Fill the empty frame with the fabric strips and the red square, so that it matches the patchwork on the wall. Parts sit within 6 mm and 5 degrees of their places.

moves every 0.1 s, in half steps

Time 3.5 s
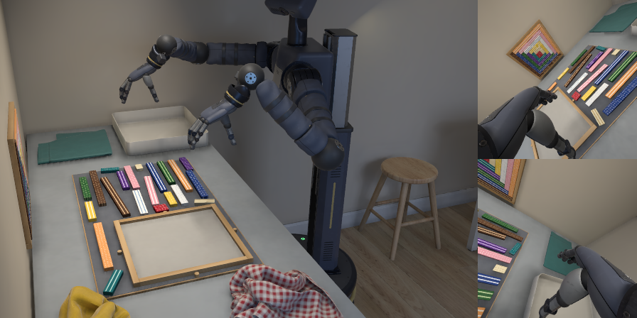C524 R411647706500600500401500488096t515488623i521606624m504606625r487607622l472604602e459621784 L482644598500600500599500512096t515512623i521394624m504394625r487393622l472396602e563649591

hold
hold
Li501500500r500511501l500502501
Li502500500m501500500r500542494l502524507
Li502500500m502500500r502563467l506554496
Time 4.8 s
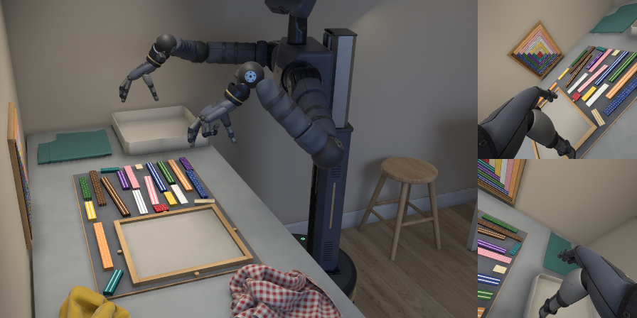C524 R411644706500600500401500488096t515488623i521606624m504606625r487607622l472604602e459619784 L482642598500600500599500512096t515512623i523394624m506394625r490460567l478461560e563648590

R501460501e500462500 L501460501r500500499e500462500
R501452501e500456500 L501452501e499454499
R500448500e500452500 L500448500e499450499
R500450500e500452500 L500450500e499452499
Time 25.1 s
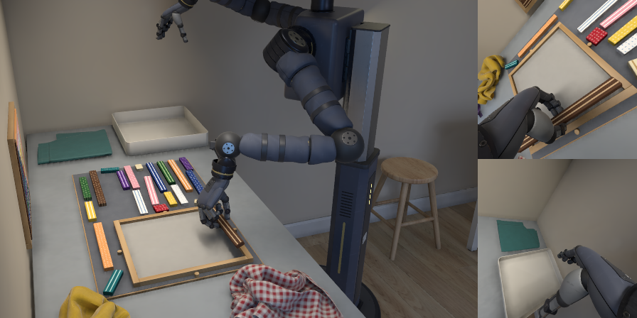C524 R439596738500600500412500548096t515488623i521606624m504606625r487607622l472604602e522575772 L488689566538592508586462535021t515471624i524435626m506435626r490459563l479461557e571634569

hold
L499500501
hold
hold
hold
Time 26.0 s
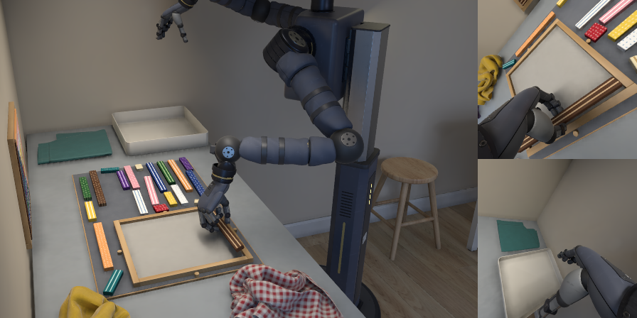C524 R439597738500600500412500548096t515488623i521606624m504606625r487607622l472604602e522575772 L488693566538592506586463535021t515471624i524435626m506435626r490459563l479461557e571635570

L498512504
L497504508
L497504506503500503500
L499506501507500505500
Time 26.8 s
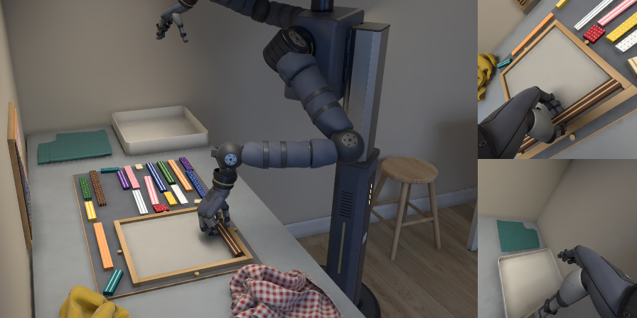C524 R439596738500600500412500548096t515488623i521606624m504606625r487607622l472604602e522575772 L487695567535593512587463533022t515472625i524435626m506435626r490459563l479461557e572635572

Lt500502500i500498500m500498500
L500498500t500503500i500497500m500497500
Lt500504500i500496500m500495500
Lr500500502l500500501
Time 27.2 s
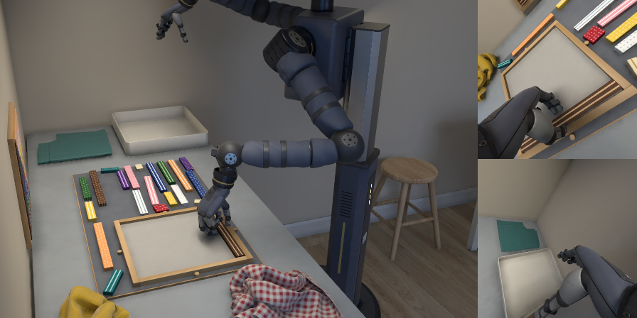C524 R439597738500600500412500548096t515488623i521606624m504606625r487607622l472604602e522575772 L487695567535593512587463533029t514475625i524431626m506431626r490459563l479461557e572635571

Lm500498500l500500502
Lr500500502
Lt501500500r500500502l500500502
L501500501
L508500503
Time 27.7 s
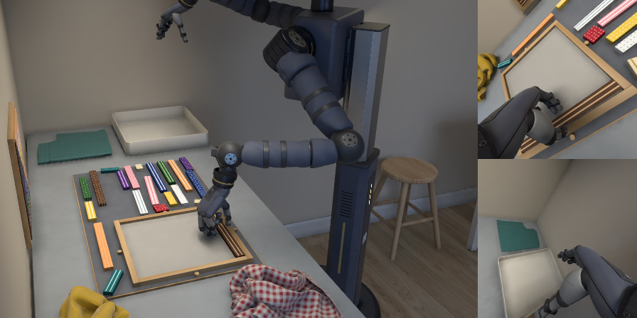C524 R439597738500600500412500548096t515488623i521606624m504606625r487607622l472604602e522575772 L488695567535593512587463533031t515476625i524430626m507430626r490459566l478461560e572635572

L514500506
L512500505
L508498503
L500498500
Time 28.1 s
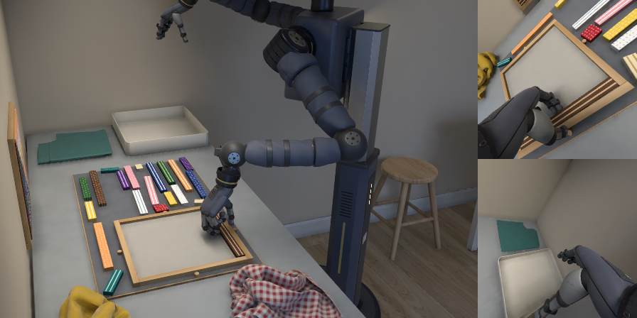C524 R439596738500600500412500548096t515488623i521606624m504606625r487607622l472604602e522575772 L490695568535593512587463533031t515476625i524430626m507430626r490459566l478461560e574635573

L494496497
L494480497e493508504
L493466501t500499500i500502500m500501500e494516514
L482470513500500506500t500496499i500503499m500502499r500500499l501500499e491522517
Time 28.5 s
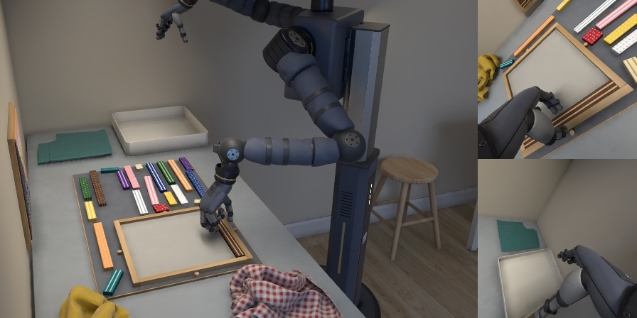C524 R439596738500600500412500548096t515488623i521606624m504606625r487607622l472604602e522575772 L489691568535593512587463533031t515476625i524430626m506430626r490459566l478461560e573636574

L468484524497500511500t500499500i500502500m500501500r500501500l501500500
L444490537493500517500m500502500
L425492551492500521500m500501500r500500501
L415496558492500524500
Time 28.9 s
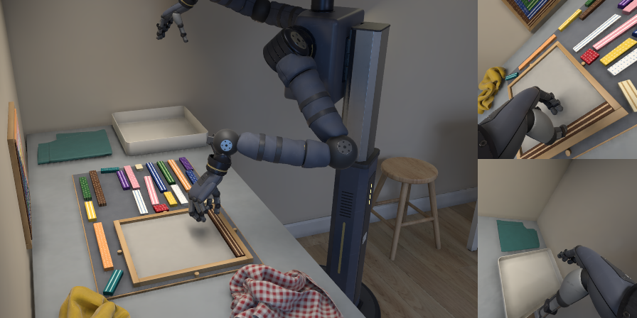C524 R439596738500600500412500548096t515488623i521606624m504606625r487607622l472604602e522575772 L477689575524597508590475534028t515475624i524432626m506432625r490460566l479461560e568643577

L412498561492500524500
L412498561492500524500
L415498561493500522500
L415500561493500519500
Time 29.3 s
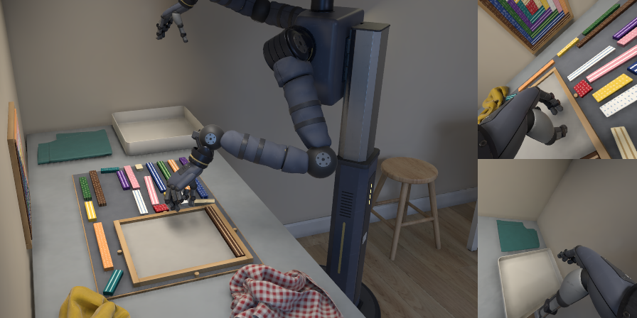C524 R439596738500600500412500548096t515488623i521606624m504606625r487607622l472604602e522575772 L458688588508600502593492535028t515475625i524432626m506432625r490460566l479461560e556653583

L412500561493500517500
L411500559
L409500558
L408498559501500501500
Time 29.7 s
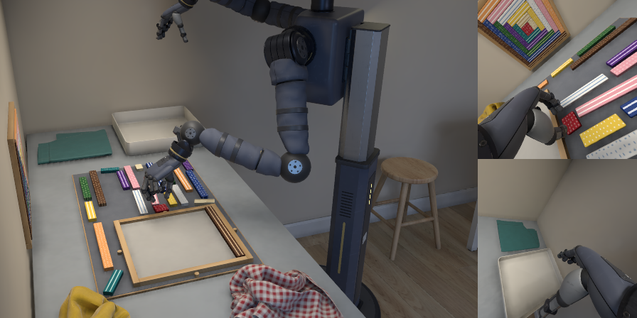C524 R439596738500600500412500548096t515488623i521606624m504606625r487607622l472604602e522575772 L438689600501600499594500535028t515475625i524432626m506432625r490460566l479461560e538660591

L411498559
L411500559
L411500559
L411498559
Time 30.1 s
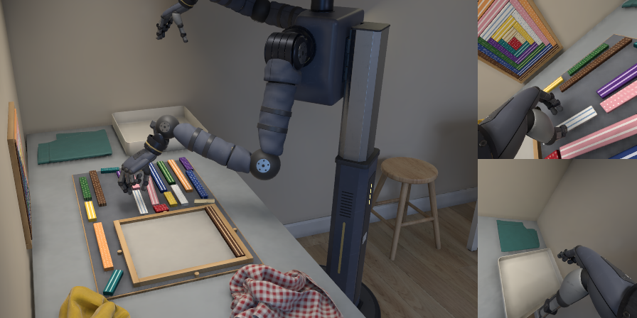C524 R439596738500600500412500548096t515488623i521606624m504606625r487607622l472604602e522575772 L419689613500600500594500535028t515475625i524432626m506432625r490460566l479461560e517661601

L411498559
L409500558
L411500559
L412504558
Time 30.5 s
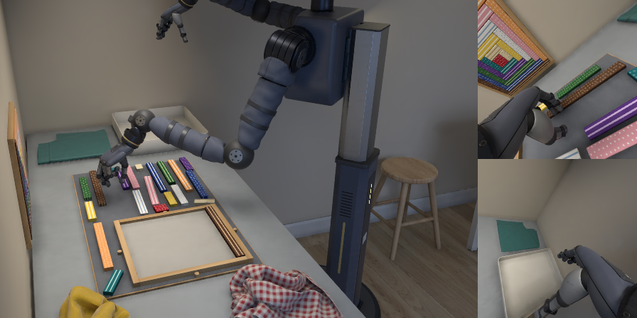C524 R439597738500600500412500548096t515488623i521606624m504606625r487607622l472604602e522575772 L400689626501600500594500535028t515475625i524432626m506432625r490460566l479461560e498658612

L416508557
L433510545
L455510530
L478508514
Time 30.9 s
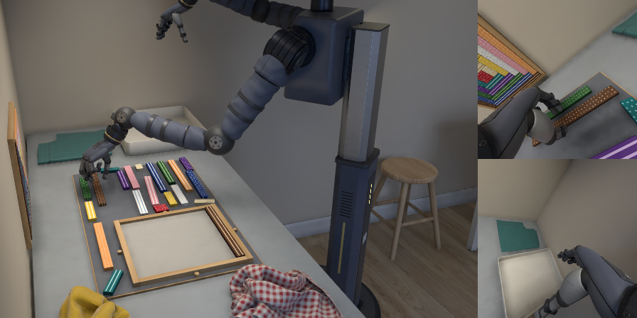C524 R439597738500600500412500548096t515488623i521606624m504606625r487607622l472604602e522575772 L385690635501600500594500535028t515475625i524432626m506432625r490460566l479461560e485651621

L494502505
hold
hold
L503516500
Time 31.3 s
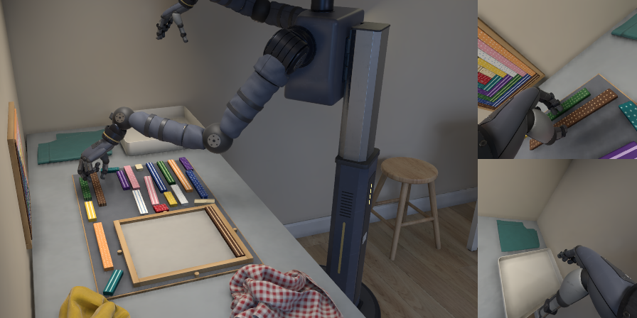C524 R439596738500600500412500548096t515488623i521606624m504606625r487607622l472604602e522575772 L384691636500600500594500535028t515475625i524432626m506432625r490460566l479461560e484650622

L506530500
L506534500
L503528500
L501520501
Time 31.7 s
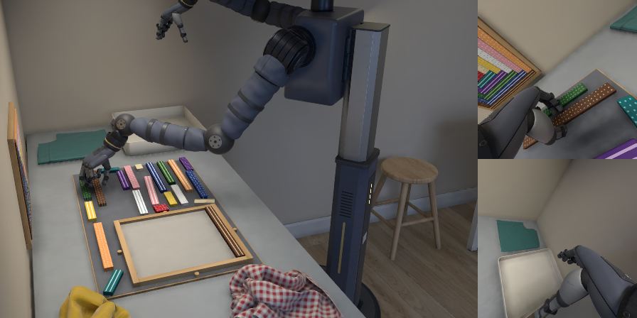C524 R439597738500600500412500548096t515488623i521606624m504606625r487607622l472604602e522575772 L385697636500600500594500535028t515475625i524432626m506432625r490460566l479461560e486651622

L501512501
hold
L500506500500500500500m500498501
Lt500495500i500506500m500502501
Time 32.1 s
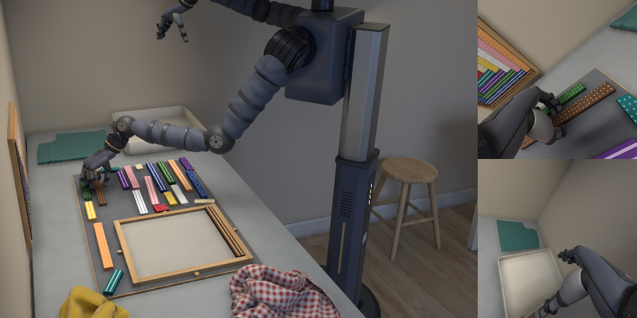C524 R439596738500600500412500548096t515488623i521606624m504606625r487607622l472604602e522575772 L385698636499600500594501535026t515475625i524432626m506434624r490460566l479461560e486651622

Lt500494500m500503501
Lt500494500i500507500m500503501
Lt500497499i500502499m500499500r500500499
L501502499i499502499m500499500r500500498l500500498
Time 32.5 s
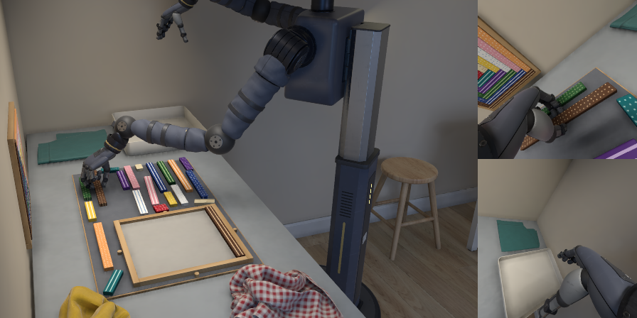C524 R439596738500600500412500548096t515488623i521606624m504606625r487607622l472604602e522575772 L385698636499600500594501535021t515472625i524437626m506436625r490460566l479461560e486651622

L501490499r500500497
L503476497500498500500l500500498e499498490
L512466484499490501500m500501499
L527466467497482503500
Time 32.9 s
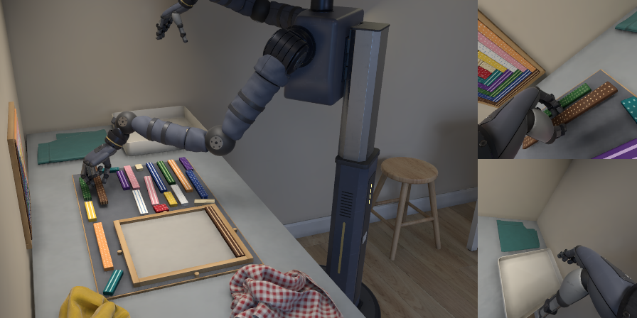C524 R439597738500600500412500548096t515488623i521606624m504606625r487607622l472604602e522575772 L386693634499600499592502540021t515472624i524436626m506436625r490460563l479461557e487652621

L544470444496474504500
L559474428496468504500
L565484417496466504500m500500501r500499499l500500499
L567494416494466505500
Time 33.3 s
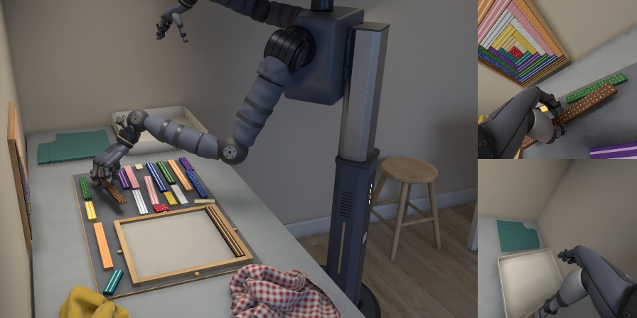C524 R439597738500600500412500548096t515488623i521606624m504606625r487607622l472604602e522575772 L399688618495600495580506559021t515472624i524436626m506435625r490459563l479461557e496657615

L568500414493466504500
L568502414493466504500
L567500416494466503500
L567500416493464501500e547512474
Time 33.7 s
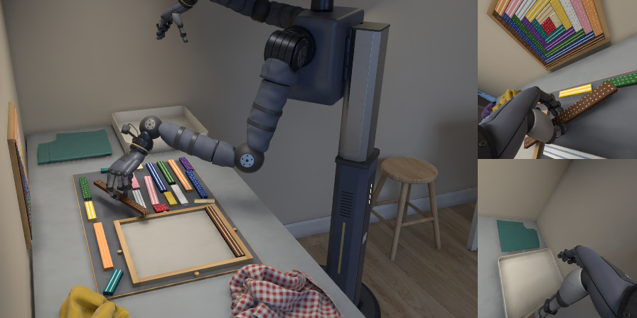C524 R439597738500600500412500548096t515488623i521606624m504606625r487607622l472604602e522575772 L413688600494599490563512577021t515472624i524436626m506435626r490459562l479461556e508661610

L567500416491464502500
L565500414491466502500
L565502414493466501500
L565500414492466500500
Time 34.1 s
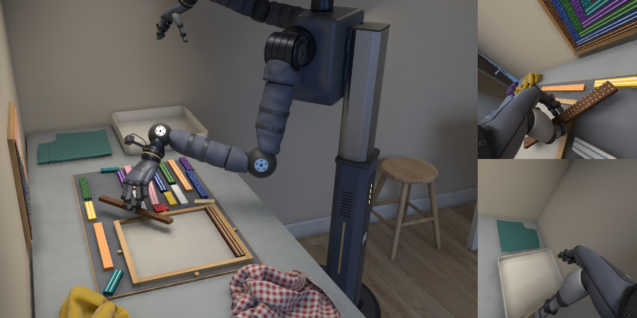C524 R439596738500600500412500548096t515488623i521606624m504606625r487607622l472604602e522575772 L427689581496598483541517590021t515472624i524436626m506435626r490459562l479461556e517663605

L567500416492466500500
L565500417492466500500e532498479
L567502416492466500500e528498477
L565500414492466500500e524498481
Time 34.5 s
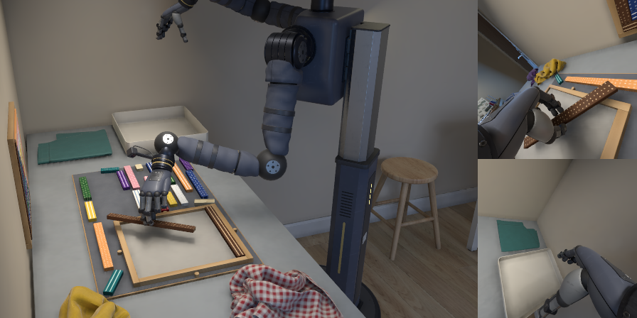C524 R439597738500600500412500548096t515488623i521606624m504606625r487607622l472604602e522575772 L441689563501597477517523596021t515472624i524436626m506435626r490459562l479461556e524663601

L565500417493466498500e521498484
L564500415492466497500e515496484
L565500414492466497500e512494481
L564500415492466497500e508494479
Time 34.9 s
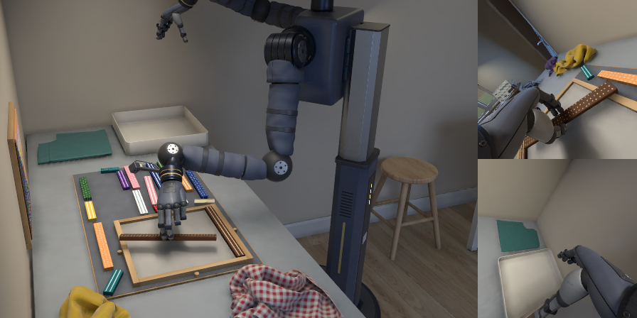C524 R439596738500600500412500548096t515488623i521606624m504606625r487607622l472604602e522575772 L455689544509596473494528596021t515472624i524436626m506435626r490459562l479461556e528662598

L562502417492466497500e504492478
L559502422492466497500
L548500437493470498500
L533500456494476497500
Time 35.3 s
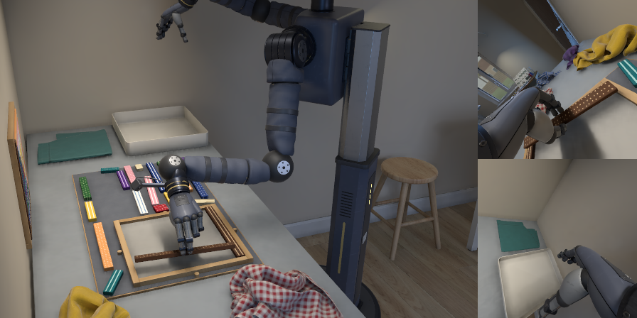C524 R439596738500600500412500548096t515488623i521606624m504606625r487607622l472604602e522575772 L467689529517594471472533590021t515472624i524436626m506435626r490459562l479461556e528661594

L517500477497486497500
hold
hold
hold
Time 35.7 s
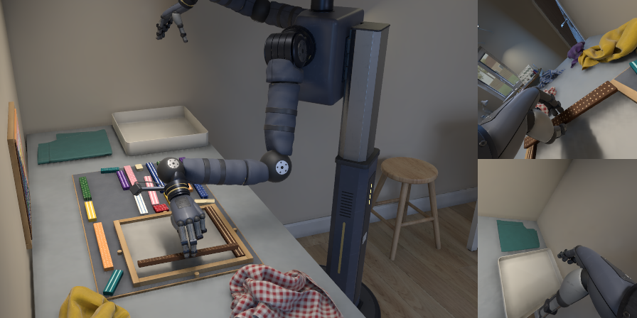C524 R439597738500600500412500548096t515488623i521606624m504606625r487607622l472604602e522575772 L468689527519594471469534589021t515472624i524436626m506435626r490459562l479461556e527660593

L497500500502496496500
L497502500503494492500
L497508500502494493500
L500516500
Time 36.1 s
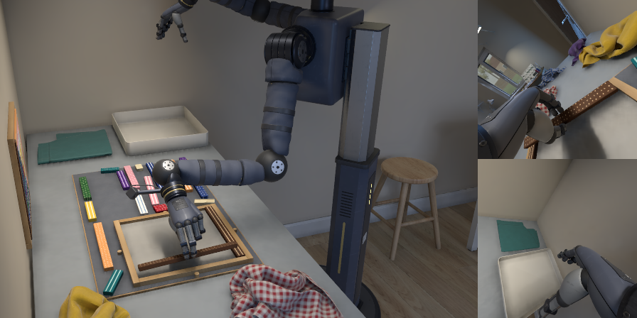C524 R439597738500600500412500548096t515488623i521606624m504606625r487607622l472604602e522575772 L468690527524593473467534588021t515472624i524436626m506435626r490459562l479461556e524660592

L500520500
L500520500
L496512498
L493504498
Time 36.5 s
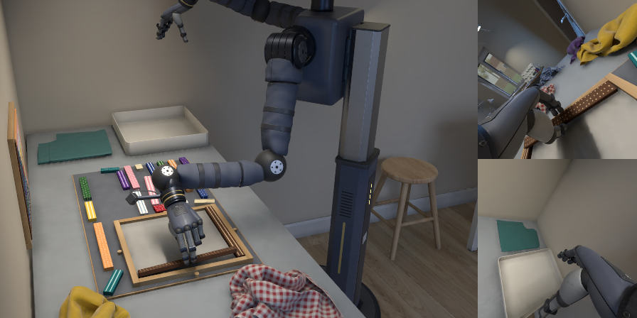C524 R439596738500600500412500548096t515488623i521606624m504606625r487607622l472604602e522575772 L468694527524593473467534588021t515472624i524436626m506435626r490459562l479461556e523660593

L494502497498502504500
L500506500495502510500
L504508502497500511500
L503506500497500508500
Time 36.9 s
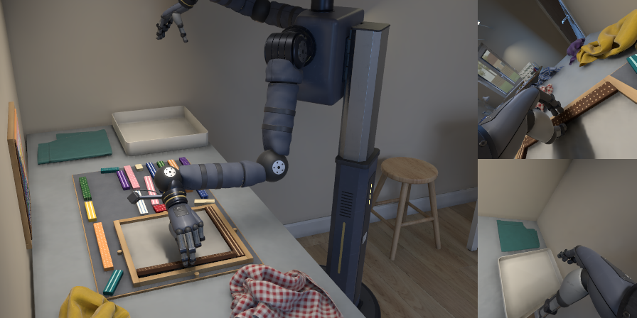C524 R439596738500600500412500548096t515488623i521606624m504606625r487607622l472604602e522575772 L467695527518594471466534588021t514472624i523436626m506435626r490459562l479461556e524660594

L500502500498500504500t500499500i500501500
L500498500t500501500i500499500m500499500
Lt500502500i500498500m500497500
Lt500504500i500496500m500496500
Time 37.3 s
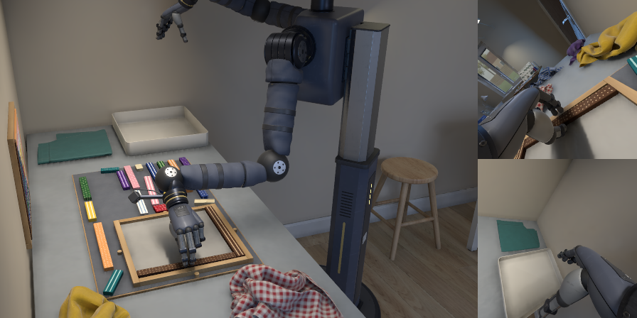C524 R439597738500600500412500548096t515488623i521606624m504606625r487607622l472604602e522575772 L467695527517594471465534587024t514473624i523435626m506433626r490459562l479461556e525661595

Li500494500m500496500r500500502l500500501
Ll500500502
Lt501501500
Lr500500502l500500502
L503500492
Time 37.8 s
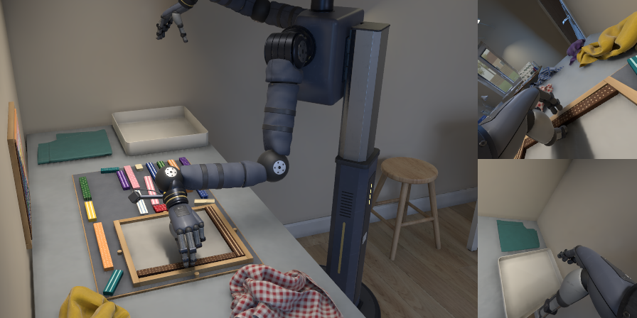C524 R439597738500600500412500548096t515488623i521606624m504606625r487607622l472604602e522575772 L467695527517594471465534587031t515476624i523430626m506430626r490459565l478461559e525661595

L506500486i500501500r500501501
L506500486
hold
L500498500
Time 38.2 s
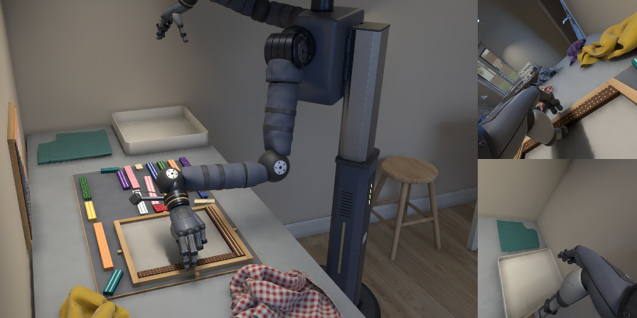C524 R439596738500600500412500548096t515488623i521606624m504606625r487607622l472604602e522575772 L468695524517594471465534587032t515477625i523431626m506430626r490460566l478461559e525660593

L500494506t500499500
L498480507
L497468508t500499500i500502500m500501500
L496472522501508501500t500496499i500503499m500502499r500500499l501500499e517502498
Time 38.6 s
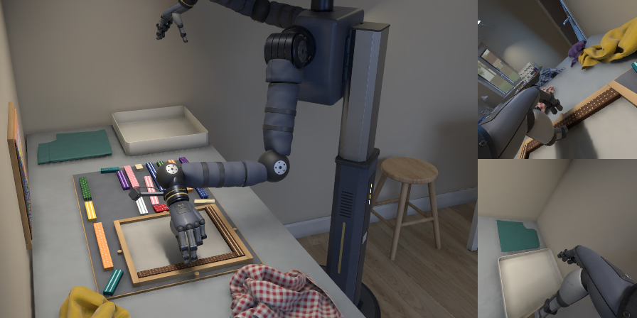C524 R439597738500600500412500548096t515488623i521606624m504606625r487607622l472604602e522575772 L468691526517594471465534587031t515476625i523431626m506430626r490460566l478461559e525660594

L495484542503520503500t500499500i500501500m500501500r499500500l501500500
L495492569506528503500t500499500m500501500
L491492592507532502500i500499500r500500501
L488494603507534502500
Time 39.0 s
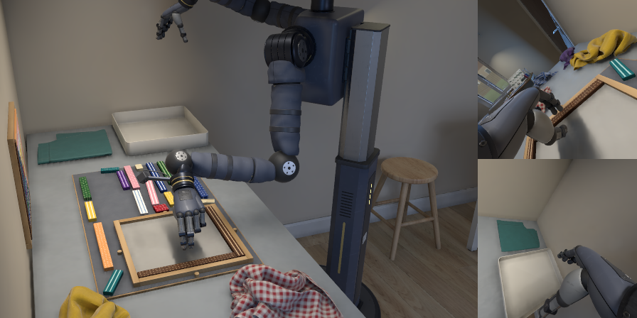C524 R439596738500600500412500548096t515488623i521606624m504606625r487607622l472604602e522575772 L466689539510595471482530594028t515475624i523432626m506432625r490460566l479461559e534662598

L488498606508534503500e547506531
L488500606508536503500e545502526
L488500606508536500500e540502526
L488500606508534500500e531502526
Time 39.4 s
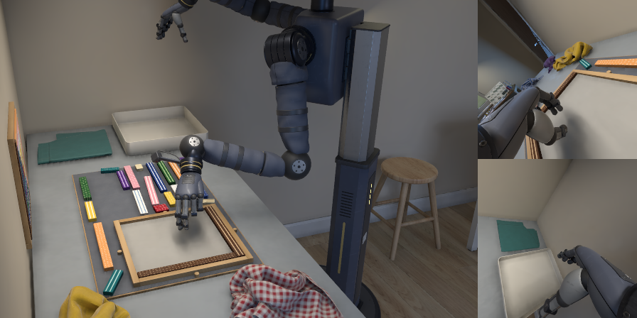C524 R439596738500600500412500548096t515488623i521606624m504606625r487607622l472604602e522575772 L463688562502597475506525597028t515475624i523432625m506432625r490460566l479461559e543663604

L486500604508534500500e527498503
L486500604507536499500e519492480
L486500604507536499500e508490464
L486502604509534498500e495488459
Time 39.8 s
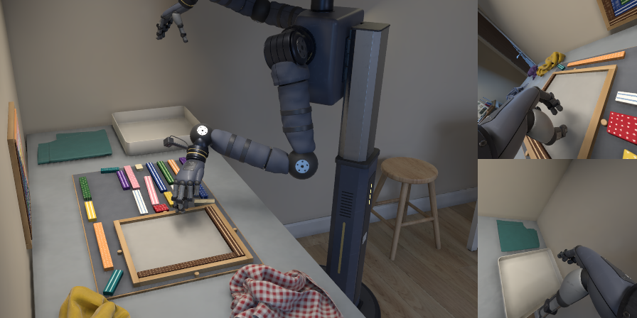C524 R439597738500600500412500548096t515488623i521606624m504606625r487607622l472604602e522575772 L460688585496598480531520593028t515475624i523432625m506432625r490460566l479461559e548662602

L486502604509534498500e485492465
L485500605509536498500e482498489
L485500605509536498500e475504496
L485498605509534498500e470506503
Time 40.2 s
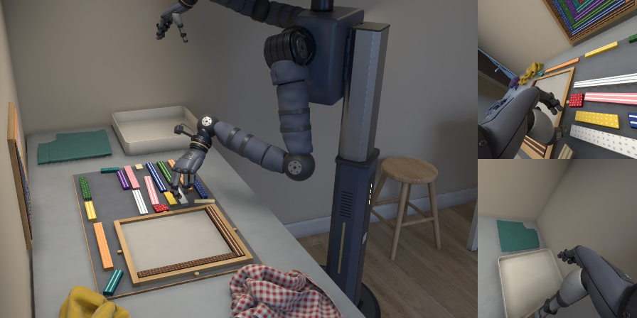C524 R439597738500600500412500548096t515488623i521606624m504606625r487607622l472604602e522575772 L457688608494599487554515583028t515475624i523432625m506432625r490460566l479461559e544662598

L485500605509534495500e470508514
L485500605509536495500e464508519
L485500605507536496500e458506516
L485500605506536495500e456506520
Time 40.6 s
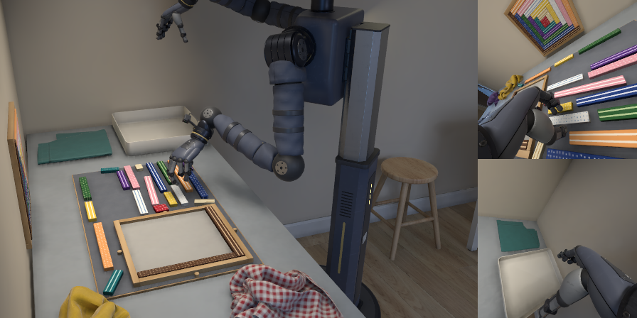C524 R439597738500600500412500548096t515488623i521606624m504606625r487607622l472604602e522575772 L454688631494600493574509566028t515475624i523432625m506432625r490460566l479461559e536663601

L485500605506536495500e459506532
L485504603506534495500e463508536
L487508598506534495500e464506535
L488510579506530495500
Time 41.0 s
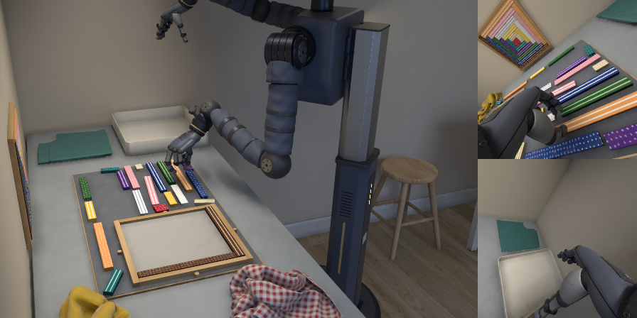C524 R439597738500600500412500548096t515488623i521606624m504606625r487607622l472604602e522575772 L451689653498600498589503545028t515475624i523432625m506432625r490460566l479461559e527665608

L492510553504524496500
L496506528503514497500
hold
hold
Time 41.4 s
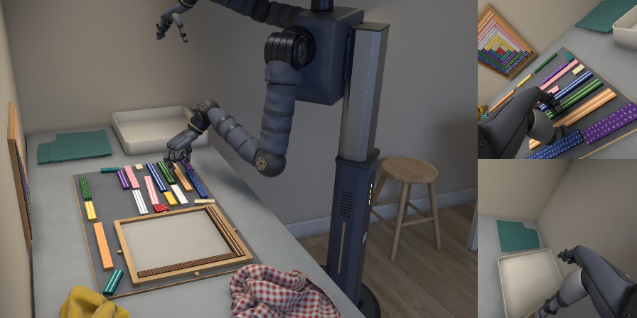C524 R439597738500600500412500548096t515488623i521606624m504606625r487607622l472604602e522575772 L450691661500600500594500535028t515475624i523432625m506432625r490460566l479461559e525665611

hold
hold
hold
L500514497
L500528497
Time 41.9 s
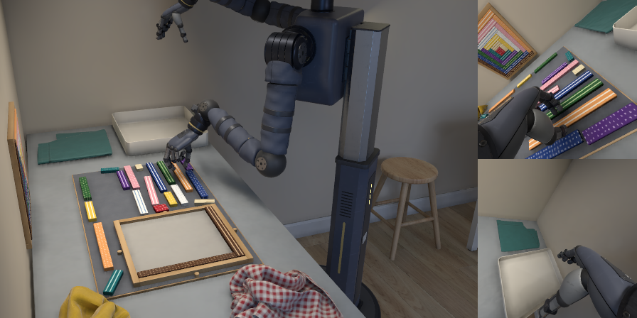C524 R439597738500600500412500548096t515488623i521606624m504606625r487607622l472604602e522575772 L450692661500600500594500535028t515475624i523432625m506432625r490460566l479461559e525665611

L500532497
L501528499
L501520499
L500512500
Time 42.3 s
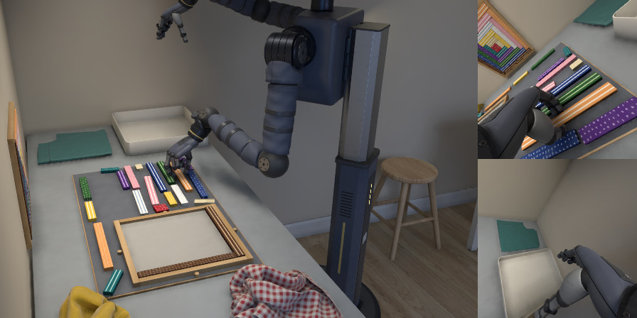C524 R439596738500600500412500548096t515488623i521606624m504606625r487607622l472604602e522575772 L450697660500600500594500535027t515474624i523432625m506434625r490460566l479461559e527665610

hold
Lm500497501
hold
Lt500495500i500504500m500502501
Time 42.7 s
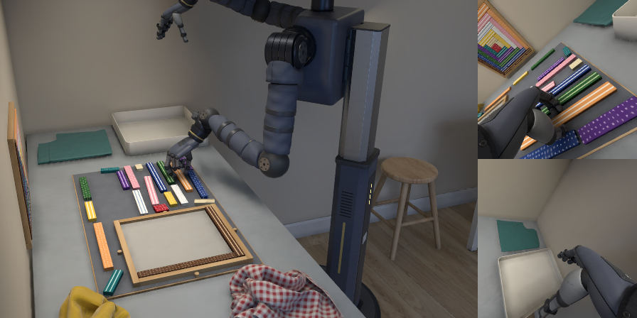C524 R439596738500600500412500548096t515488623i521606624m504606625r487607622l472604602e522575772 L450698660499600500594501535026t515474624i523433625m506435624r490460566l479461559e527665610

hold
Lt500495500i500505500m500503501
Lt500501500i500505500m500497501
Lt500498499i500501500m500499500
Lt500495499m500501500r500500499l500500499
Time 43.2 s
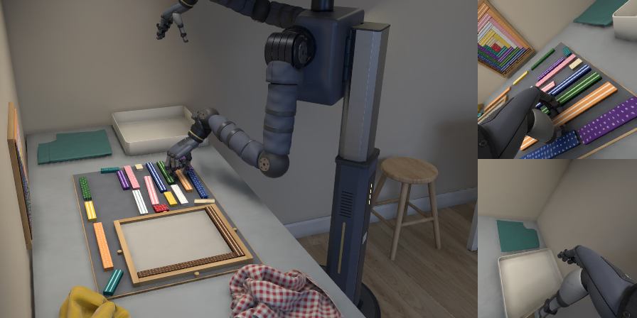C524 R439596738500600500412500548096t515488623i521606624m504606625r487607622l472604602e522575772 L450698660499600500594501535021t515473625i524437626m506437625r490460566l479461559e527665610

L500496500r500500498l500500498
L500482500r500500497
L498468489t500496499
L494464470
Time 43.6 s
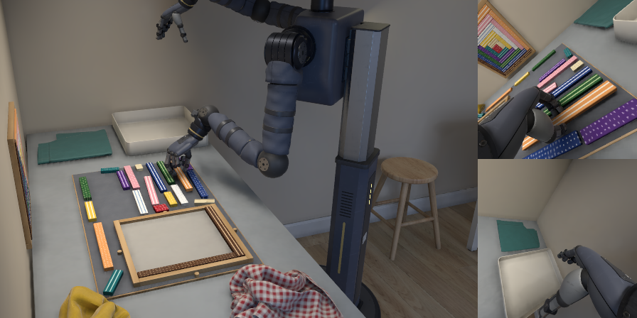C524 R439597738500600500412500548096t515488623i521606624m504606625r487607622l472604602e522575772 L449695659500600500594500535021t515471625i524436626m506436626r490460563l479461557e526665610

L492468443e496490457
L487472417e499484436
L485480400e508480425
L483490394e515476424
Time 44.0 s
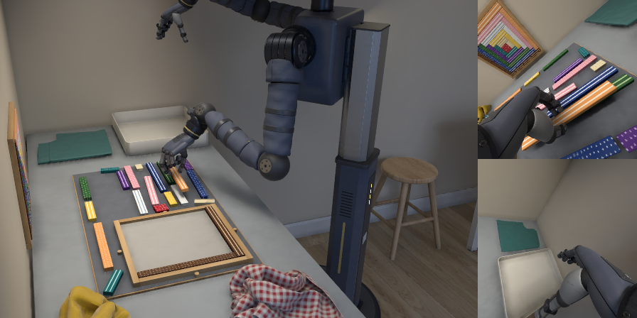C524 R439597738500600500412500548096t515488623i521606624m504606625r487607622l472604602e522575772 L447689643500600500594500535021t515471624i524436626m506436626r490460563l479461557e527662598

L483496394e519472426
L484498393e521468427
L483498392e522466432
L481500393e522464437
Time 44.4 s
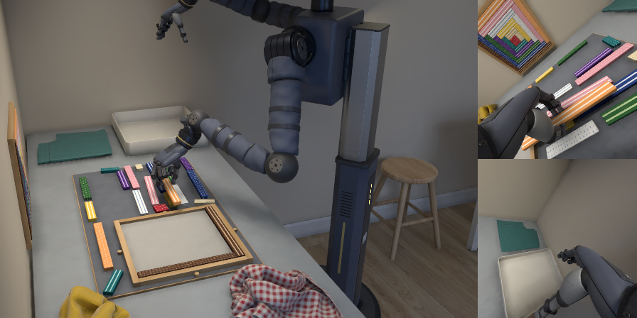C524 R439597738500600500412500548096t515488623i521606624m504606625r487607622l472604602e522575772 L443688620500600500594500535021t515471624i524436626m506436626r490460563l479461557e531655582

L481500393e520462442
L484500393e521462446
L484500393497500503500e522462453
L484500393494500508500e526466460
